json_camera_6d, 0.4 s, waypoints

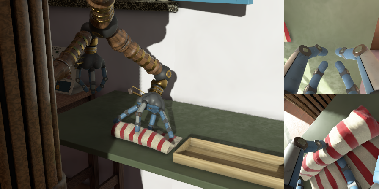R -4 158 1564, -35 89 -30, 40 43 81, 49, tips 0 -34 179, 143 0 160, 0 34 179, -141 0 162. L -243 -29 1772, 1 95 31, -98 7 -20, 35, tips 0 27 179, 27 0 179, 0 -27 179, -28 0 179. Base. Camera 675, -1 -95 -31
{"right": {"position": [-0.004, 0.158, 1.564], "rotation": [-0.850, -0.160, 0.502, 0.397, 0.432, 0.810], "gripper": 0.049, "thumb": [0.000, -0.034, 0.179], "index": [0.143, 0.000, 0.160], "middle": [0.000, 0.034, 0.179], "ring": [-0.141, 0.000, 0.162]}, "left": {"position": [-0.243, -0.029, 1.772], "rotation": [0.209, 0.299, -0.931, -0.978, 0.069, -0.197], "gripper": 0.035, "thumb": [0.000, 0.027, 0.179], "index": [0.027, 0.000, 0.179], "middle": [0.000, -0.027, 0.179], "ring": [-0.028, 0.000, 0.179]}, "base": [0.000, 0.000, 0.000]}

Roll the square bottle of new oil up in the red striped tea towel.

{"right": {"position": [0.011, 0.147, 1.586], "rotation": [-0.839, -0.165, 0.518, 0.489, 0.185, 0.852], "gripper": 0.064, "thumb": [0.000, -0.043, 0.179], "index": [0.146, 0.000, 0.157], "middle": [0.000, 0.043, 0.178], "ring": [-0.146, 0.000, 0.158]}, "left": {"position": [-0.243, -0.029, 1.772], "rotation": [0.209, 0.299, -0.931, -0.978, 0.069, -0.197], "gripper": 0.035, "thumb": [0.000, 0.027, 0.179], "index": [0.028, 0.000, 0.179], "middle": [0.000, -0.027, 0.179], "ring": [-0.028, 0.000, 0.179]}, "base": [0.000, 0.000, 0.000]}
